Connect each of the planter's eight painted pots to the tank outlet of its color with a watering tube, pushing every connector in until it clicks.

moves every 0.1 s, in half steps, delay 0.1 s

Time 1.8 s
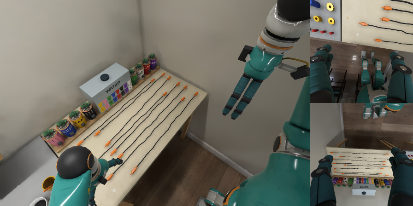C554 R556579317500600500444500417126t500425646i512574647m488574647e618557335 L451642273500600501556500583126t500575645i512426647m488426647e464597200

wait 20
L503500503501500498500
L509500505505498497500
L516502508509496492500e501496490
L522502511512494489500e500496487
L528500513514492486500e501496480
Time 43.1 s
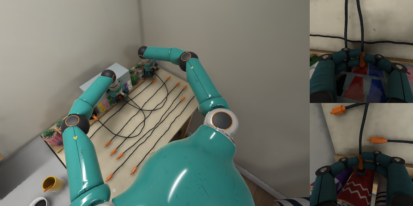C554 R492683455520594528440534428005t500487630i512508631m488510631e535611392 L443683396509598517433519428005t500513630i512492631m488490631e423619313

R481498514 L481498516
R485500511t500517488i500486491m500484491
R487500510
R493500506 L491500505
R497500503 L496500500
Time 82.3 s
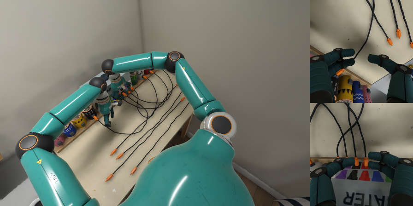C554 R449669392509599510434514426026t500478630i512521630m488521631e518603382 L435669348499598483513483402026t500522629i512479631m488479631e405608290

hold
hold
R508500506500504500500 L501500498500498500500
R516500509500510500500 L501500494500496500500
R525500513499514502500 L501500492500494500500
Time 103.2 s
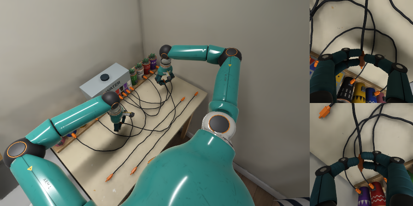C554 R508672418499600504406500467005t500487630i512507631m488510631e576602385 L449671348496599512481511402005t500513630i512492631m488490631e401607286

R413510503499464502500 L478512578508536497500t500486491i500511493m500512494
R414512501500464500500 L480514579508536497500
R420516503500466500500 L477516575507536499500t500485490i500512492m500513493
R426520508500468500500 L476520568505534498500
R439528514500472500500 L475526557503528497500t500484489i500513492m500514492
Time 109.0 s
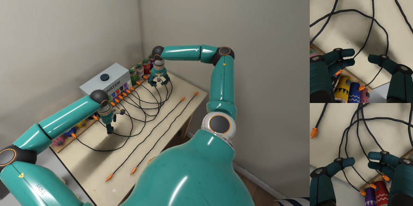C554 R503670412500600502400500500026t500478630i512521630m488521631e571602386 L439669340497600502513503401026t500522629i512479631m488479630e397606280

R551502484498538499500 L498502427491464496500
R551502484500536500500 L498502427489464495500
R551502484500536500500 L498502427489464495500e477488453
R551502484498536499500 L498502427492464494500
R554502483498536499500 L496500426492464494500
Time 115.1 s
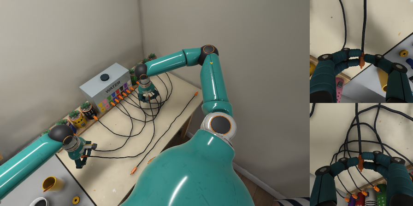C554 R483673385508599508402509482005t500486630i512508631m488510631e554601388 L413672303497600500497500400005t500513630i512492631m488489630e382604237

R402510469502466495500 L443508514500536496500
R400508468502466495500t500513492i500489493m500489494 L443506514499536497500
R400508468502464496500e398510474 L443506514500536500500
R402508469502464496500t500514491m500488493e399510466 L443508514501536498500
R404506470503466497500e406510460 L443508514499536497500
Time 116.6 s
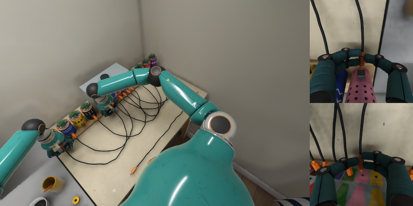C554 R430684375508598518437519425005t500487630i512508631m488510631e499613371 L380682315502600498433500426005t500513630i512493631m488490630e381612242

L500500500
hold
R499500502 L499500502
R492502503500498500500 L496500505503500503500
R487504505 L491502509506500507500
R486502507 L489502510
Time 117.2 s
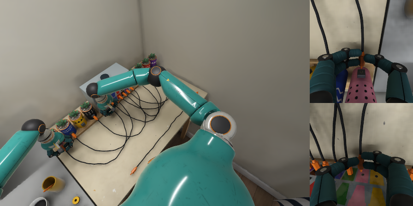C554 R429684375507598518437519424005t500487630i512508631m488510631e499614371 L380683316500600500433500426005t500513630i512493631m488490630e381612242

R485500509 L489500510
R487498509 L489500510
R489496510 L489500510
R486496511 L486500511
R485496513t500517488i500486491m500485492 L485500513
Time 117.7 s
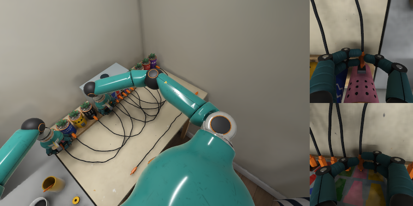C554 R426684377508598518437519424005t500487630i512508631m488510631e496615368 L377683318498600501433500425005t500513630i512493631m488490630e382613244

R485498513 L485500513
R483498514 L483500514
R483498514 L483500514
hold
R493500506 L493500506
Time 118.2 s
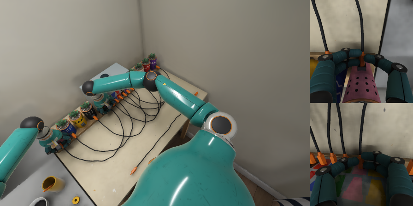C554 R425684378508598518437519424005t500487630i512508631m488510631e494616367 L375683319499600501433500426005t500513630i512493631m488490630e382613245

R498502504 L497500501
R499502502500500500500
L497500501
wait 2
Rt500515489i500488492m500487492 L499500502t500484489i500512492m500512493
R500502500t500506494i500498496m500496496 L500500500t500493494i500502496m500503497
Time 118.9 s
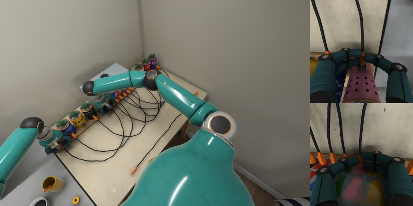C554 R425684378508598518437519424005t500487630i512508631m488510631e494616367 L375683319498600502433500425005t500513630i512493631m488490631e382613245

Rt500496499i500509499m500507499 Lt500504499i500491499m500493499
Rt500491501i500512500m500510500 Lt500509501i500488500m500490500
Rt500490502i500514501m500511500 Lt500510502i500486501m500489501
R501498498t500493501i500508501m500507501 L503498499t500507500i500492501m500494501
R503488497t500496501i500503500m500503500e502484501 L503488497t500502499i500497500
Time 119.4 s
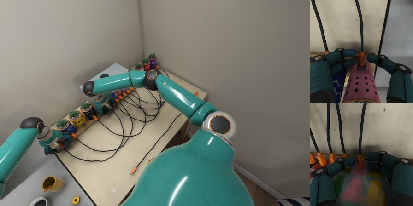C554 R425684378507598518437519424023t500480630i512519630m488520630e495616368 L375683319498600502433500426024t500521631i512481631m488480630e382613245

R506476496 L504476495500498500500
R512462492500506500500t500500499 L511462490500494500500
R520454485500512500500t500501499 L518456484500488500500
R529456480500522500500 L528458477500478500500e501472478
R538464478501530498500t500501500 L536464473498470499500
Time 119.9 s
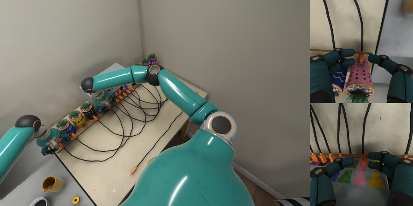C554 R428675375508598518433519429026t500477629i512521630m488521630e497610369 L379674316498600502439500421026t500522630i512479631m488479630e382610242

R557472486500534500500 L545472472497466501500
R575482499497536501500 L553480475497464501500
R592490515497536503500m500499500e577480548 L561490481497464501500
R600496525497534503500e591480547 L563498487496466500500
R603500533497534503500 L562502489494466499500
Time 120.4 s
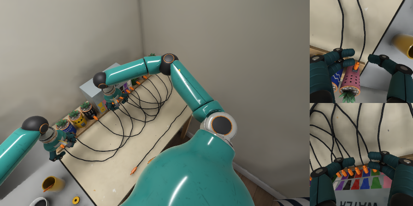C554 R448670375512598513413517454026t500478629i512521630m488521630e511603378 L393668310497600499467498406026t500522630i512479631m488479630e382605237

R603502533495532502500 L562502488494466499500
R602502533495532502500 L564502489496466500500
R602500533497532503500 L564500489496468498500
R602502533498532504500e607490511 L562500489496468498500e503492519
R602502533498532504500 L562502489496466500500e504490521
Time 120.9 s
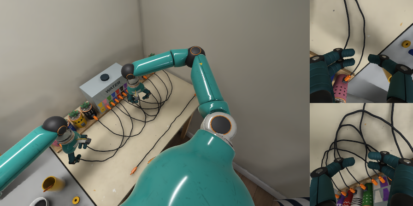C554 R476670384511599506402512482025t500478629i512521630m488520630e540602388 L410669307498600494498494400026t500522630i512479631m488479630e383604241

R604500532497532503500 L562502489496466498500e505494524
R604502532497532503500 L562502489495468498500e504498526
R602502533498534504500 L562502489495468498500e507492529
R602502533498534504500 L562502489495466498500e506492527
R602500533500532504500 L560502490496466498500e506496527
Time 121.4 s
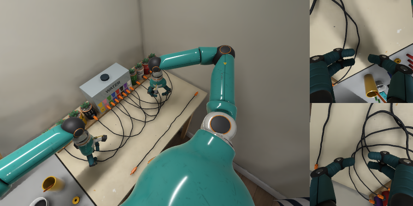C554 R504670392508600501401507514025t500478629i512521630m488520630e571600385 L428670303501599490529490405026t500522630i512479631m488479630e384602248

R602502531501532503500 L562502489497468497500
R601500530501532503500 L562500489497468497500
R601502530498532504500 L560502488497466497500
R602500533500532504500 L560502488497466497500
R602502533500532504500 L562502489497468497500
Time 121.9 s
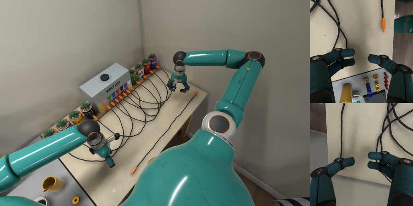C554 R533671401503600499410503543025t500478629i512521630m488520630e596599373 L445670300507599489557486419026t500522630i512479631m488479630e386601256

R600504532501530503500 L562504489497468497500
R594508529501526503500e548502451 L560508490497470497500
R582516524501520503500 L556516488497478497500
R566522519502514501500 L550524487499486497500
R549524513 L540526489e515506535
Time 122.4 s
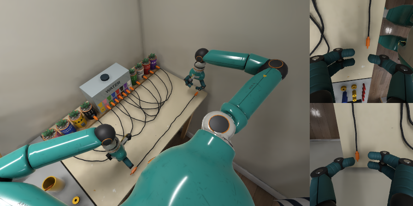C554 R558673409500600500423500563025t500478629i512521630m488520630e611599360 L461673297513599489575483436026t500522630i512479631m488479630e390601266

R533522508500502500500 L531522494
R517514506 L518512495
L505504498
hold
hold
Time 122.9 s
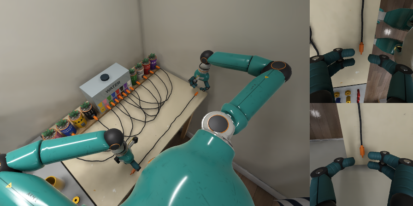C554 R565677410500600500424500565025t500478629i512521630m488520630e613599357 L467677295513599489576483437026t500522630i512479631m488479630e392603272

R500512500 L502510496
R499526502 L505524494
R498538504500498500500 L509536491
R498546504 L510544492500498500500
R501552503 L508548493
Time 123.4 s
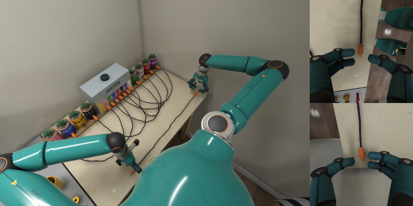C554 R564684411500600500423500564025t500478629i512521630m488520630e612599359 L468683294513598489576483437026t500522630i512479631m488479630e392606274

R499548502 L503546497500500500500
R500538500 L501538498
R501526498 L500526500
R500512500 L500514500
R500504500
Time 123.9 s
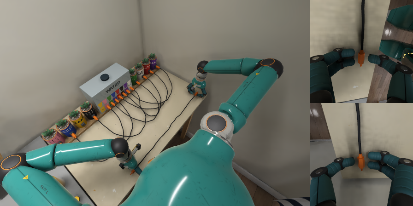C554 R564694411500600500423500564025t500478629i512521630m488520630e609600362 L469693293513598489576483438026t500522630i512479631m488479630e393614277

hold
hold
R500502500500498500500t500504500i500496500m500496500 L499502502t500494500i500504500m500504500
R500504500t500505500i500495500m500495500 L499504502500498500500t500493500i500505500m500505500
R502504501i500495500m500495500 L500504500i500505500m500505500
Rt500503500i500495500m500495500 Li500505500m500505500
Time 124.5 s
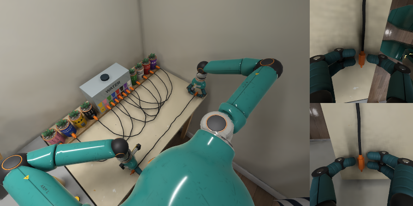C554 R564695411500600500423500564020t500481629i512518630m488518630e609600363 L469694293513598489577483438019t500518630i512482631m488482631e393615277

Rt500503500i500495500m500495500 L500502500t500498500i500505500m500505500
Ri500495500m500495500 Lt500498500i500505500m500505500
Rt500503500i500495500m500495500 Lt500497500i500505500m500505500
Rt500499500i500495500m500501500 Lt500501500i500505500m500505500
Ri500495500m500501500 Li500505500m500499500
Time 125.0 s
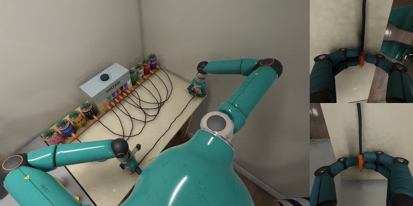C554 R565695411500600500423500564010t500485630i512511630m488512631e609600363 L469694293514598489577483439009t500514630i512489631m488488631e393616277

Ri500495500 Li500505500m500499500
Rt500503498i500499499m500497499 Lt500496498i500502499m500503499
Rt500505498i500499499 Lt500494497i500502498m500505498
Rm500496499 Lt500493497i500502498m500506498
Ri500498499m500497499 Li500504497
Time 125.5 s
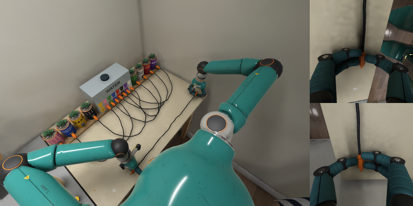C554 R565695411500600500423500564007t500485629i512508630m488511631e609600363 L469694293513598489577483439007t500515630i512493631m488490631e393616277

R498498499 L500498500t500493496i500505497m500506497
R498488499 L502488501t500492496
R497472497t500504499i500497499 L503472503t500492495i500506497m500507497
R495456498502496501500 L503456508501504503500
R491444496502492501500t500505498i500496498m500496498 L501446512500508504500e510452507
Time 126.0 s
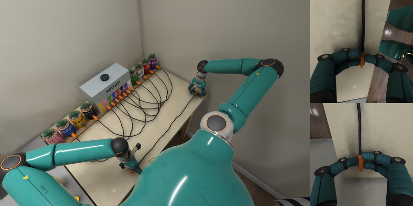C554 R564692411500600500423500564006t500486629i512508631m488511631e610600361 L469691294514598489577483439006t500514630i512492631m488490631e393613277

R482442496501486498500 L501444518503516508500t500490494i500507496m500508496
R475446497503480497500t500506497i500494497m500495498 L499446526506524511500
R468450499504476495500 L496450529507530514500
R462454496504472495500t500507496i500494496m500494497 L493454530507534514500t500489493i500508495m500509496
R449462490503470497500 L485464533508534512500
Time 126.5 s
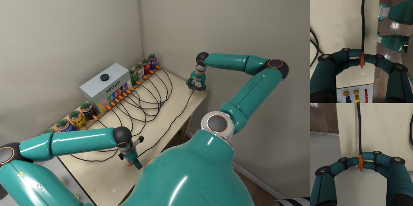C554 R559677410502600503414500551006t500486630i512508631m488511631e611599359 L469676299503600492566492425006t500514630i512493631m488490631e398601280

R435472484503470497500t500508496i500493496m500493497 L476472533510534511500t500488492m500510495
R419486475502470496500 L465484530509532509500
R407496467500472496500t500509495i500492495m500492496 L457494527509530504500t500487491i500509494
R402502465498474495500 L454502525510528502500
R403504463498472495500t500511494i500491495m500491495e432500553 L453504527510526502500t500486491i500510494m500511494
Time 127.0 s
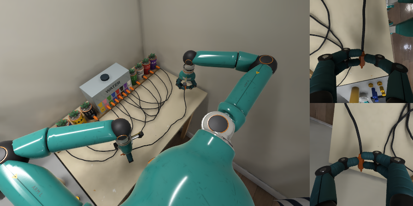C554 R539671404504600506403502525005t500486630i512508631m488510631e603599368 L461670308493600501540503408006t500514630i512493631m488490631e398597278

R403506463499472497500 L455504528508526501500
R402504465499474497500 L455504526509528500500t500485490i500511493m500512494
R403508463499474497500t500512492i500490494m500490494 L454506523509528500500e474506455
R405506464499474497500 L454506525509526500500t500484489m500513493
R405504464500474496500 L454504525509526500500
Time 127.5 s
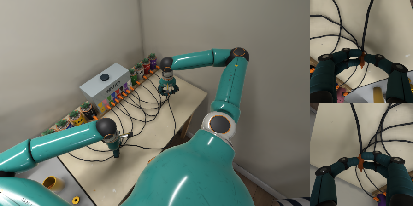C554 R512672394506600506400506499005t500487630i512508631m488510631e581600382 L448671315494599511515512402005t500514630i512493631m488490631e391599267

R403504463502474496500t500513491i500489493m500488494e394498525 L454504525510526498500t500483488i500512492m500513492
R403506463502474496500 L452506524508528497500
R403506463499474497500t500514490i500488492m500488493 L452506524508528497500
R403508463499474497500 L454506525508526497500
R405506464502474496500t500515490i500487492m500487493 L455504526508526497500
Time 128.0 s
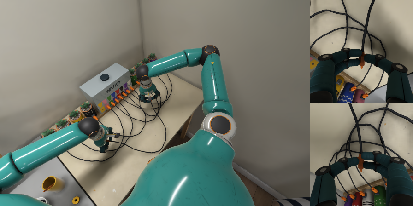C554 R485674384509599508404511475005t500487630i512508631m488510631e553601388 L435672322500598519490519402005t500514630i512493631m488490631e386603256

R403506463502474496500 L453504527508528497500
R403506463502474496500t500516489m500486492e395508479 L453504527508528497500
R403506463501474498500t500517488i500486491e395506470 L454506525508526497500
R403506463503474499500e400506464 L454506525509526495500
R403506463503474499500i500485491m500485491 L453504527507528494500
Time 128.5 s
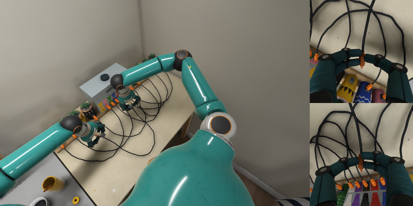C554 R458675374510599512413515452005t500487630i512507631m488510631e524604384 L423674330509596525466526410005t500514630i512493631m488490631e383607250

R405506464502474496500 L454506525507528494500
R408510470503474497500 L455508528506528496500
R416516477503474499500 L455516528504526495500e501516513
R433524494500478500500 L459526528503522497500
R452532509500482500500 L464532526503518499500
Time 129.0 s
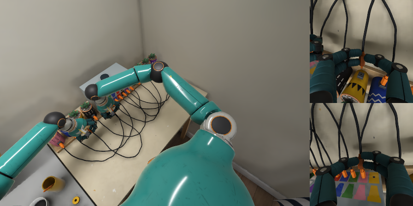C554 R433678365510598517429519433005t500487630i512507632m488510631e499609371 L410676337521594526446534423005t500514630i512493631m488490631e383612249

R469532515502486501500 L475530522500514500500
R481522513501490503500 L482522516499510502500
R490510508 L490510508502506501500
R497504503 L497504503502502501500
L500500500
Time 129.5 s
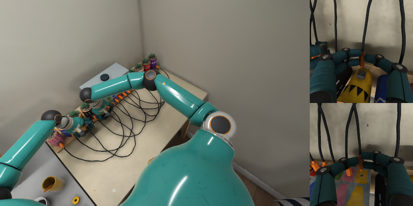C554 R424684368508598518437519425005t500487630i512507632m488510631e493614366 L404682342524594524437534430005t500514630i512493631m488490631e383617254

R502500501500498500500
R502500501
hold
R498500499
R494498504 L493500506501496503500
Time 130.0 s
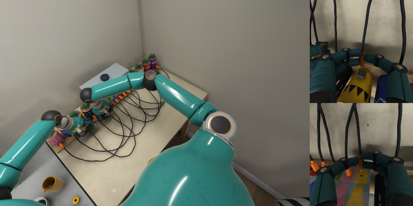C554 R424684368507598518437519424005t500487630i512507632m488510631e493615366 L404682342524594525437534430005t500514630i512493631m488490631e383617254

R487498509 L486500511503494503500
R486498511 L485502513503496503500t500483487
R487500509 L489502510
R489498510 L489500510
R490498508 L489500510
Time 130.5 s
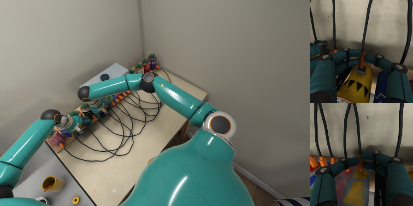C554 R421684370508598518437519424005t500487630i512507632m488510631e491616364 L401682345521594527438534429005t500514630i512493631m488490631e384617255

R486498511 L486500511
R483498512 L483500512
R483498514 L483500514
R482498516 L480500515
hold
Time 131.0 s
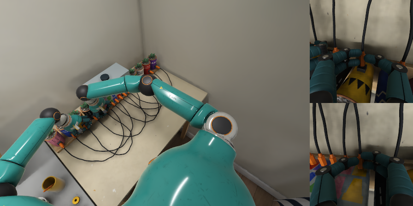C554 R420684372508598518437519424004t500487630i512507632m488510631e489617361 L399682347521594526438534429005t500514630i512493631m488490630e384618257

hold
R495500506 L491500505
R498500504 L497500503
R499500502
L497500503
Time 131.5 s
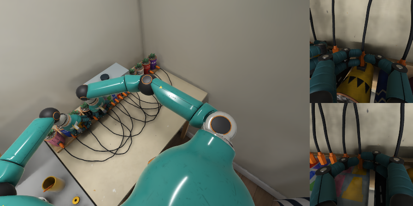C554 R419684372507598518437519424004t500487630i512507632m488510631e489617362 L399682347521594527438534429005t500514630i512493631m488490630e384618257

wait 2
R499502502t500516489i500488491m500487492 L497500501t500491494i500506496m500507497
R500502500t500507495i500498496m500496496 L498500499t500500501i500501500m500501500
Rt500496498i500509498m500507498 Lt500502500i500498500m500499500
Rt500492500i500512499m500511499 L500502500t500503500i500497500m500497500
R500500500t500490501i500514500m500511500 Lt500504500i500496500m500496500
R501498498t500493501i500508501m500507501e498492499 L503500499t500508500i500490500m500491500
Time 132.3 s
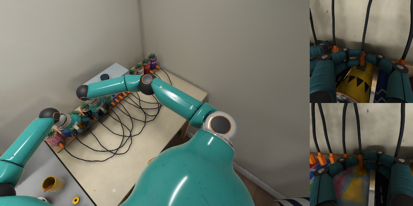C554 R419684372507598518437519424017t500482629i512515630m488517630e489617362 L398682347521594527438534429009t500516630i512491631m488489631e384618257

R503488497t500496501e502482501 L503488497i500489500m500491500
R506476496500502500500t500499500m500500501e503482503 L504476495t500504499
R510462492500506500500 L510464492500496500500m500497500
R517456488500510500500t500501499m500499500 L517456486500490500500t500499499
R527458479500518500500t500501500 L528456477500480500500e496466474
